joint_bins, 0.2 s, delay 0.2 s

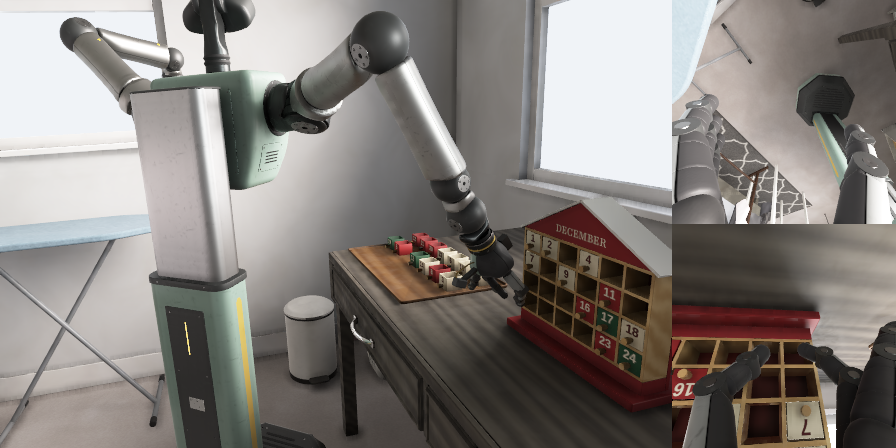R joints 62 137 -131 110 5 -2 8, 55 -703 891, 39 -35 -85, 67 74 0, 29, tips 0 -24 145, 23 98 133, 0 22 146, -23 99 133. L joints 8 132 0 125 -70 39 -141, 359 430 1197, 0 0 -100, 0 -100 0, 126, tips 0 76 145, 23 -74 147, 0 -74 147, -23 -74 147. Torso joints 796. Base. Camera -940 -756 1303, 88 41 -24, 40 -91 -5

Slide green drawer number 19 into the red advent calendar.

127 119 140 148 115 102 142 59 128 128 128 128 129 127 128 128 128 128 127 129 128 128 128 128 128 128 128 255 128 128 128 128 128 128 128 128 128 128 128 128 128 128 128 128
